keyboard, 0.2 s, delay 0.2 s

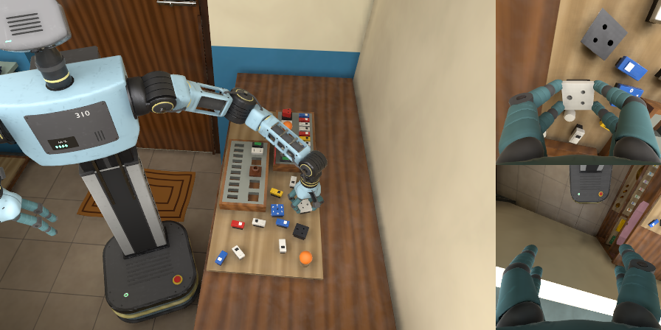R -504 705 411, 0 100 0, 95 0 30, 112, tips 19 -66 131, 19 66 131, -19 66 131, -19 -66 131. L 199 1067 731, 0 100 0, -98 0 -21, 39, tips 18 27 130, 19 -28 131, -19 -28 130, -19 27 130. Base. Camera 1132, 0 76 65, 100 0 0

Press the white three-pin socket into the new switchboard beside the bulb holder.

L> a43 r4 w25 i1 e4 j1 x15
